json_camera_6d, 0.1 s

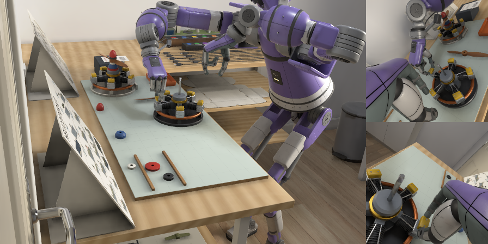R -86 -92 1536, -5 91 41, 35 41 -84, 11, tips 15 29 124, 15 65 125, 7 45 62, -10 43 56. L 103 -169 1453, -6 90 43, 98 13 -15, 18, tips 15 -25 125, 15 -70 126, 6 -44 74, -10 -40 66. Base. Camera 675, 6 -90 -43
{"right": {"position": [-0.086, -0.092, 1.536], "rotation": [0.936, -0.099, 0.338, 0.348, 0.406, -0.845], "gripper": 0.011, "thumb": [0.015, 0.029, 0.124], "index": [0.015, 0.065, 0.125], "middle": [0.007, 0.045, 0.062], "ring": [-0.010, 0.043, 0.056]}, "left": {"position": [0.103, -0.169, 1.453], "rotation": [0.197, -0.411, 0.890, 0.979, 0.135, -0.154], "gripper": 0.018, "thumb": [0.015, -0.025, 0.125], "index": [0.015, -0.070, 0.126], "middle": [0.006, -0.044, 0.074], "ring": [-0.010, -0.040, 0.066]}, "base": [0.000, 0.000, 0.000]}

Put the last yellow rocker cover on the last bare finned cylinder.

{"right": {"position": [-0.086, -0.089, 1.537], "rotation": [0.934, -0.101, 0.342, 0.352, 0.404, -0.844], "gripper": 0.000, "thumb": [0.016, 0.043, 0.121], "index": [0.017, 0.050, 0.121], "middle": [0.007, 0.044, 0.063], "ring": [-0.010, 0.042, 0.056]}, "left": {"position": [0.103, -0.168, 1.454], "rotation": [0.197, -0.411, 0.890, 0.979, 0.135, -0.154], "gripper": 0.017, "thumb": [0.015, -0.025, 0.125], "index": [0.015, -0.070, 0.126], "middle": [0.006, -0.043, 0.074], "ring": [-0.010, -0.040, 0.065]}, "base": [0.000, 0.000, 0.000]}
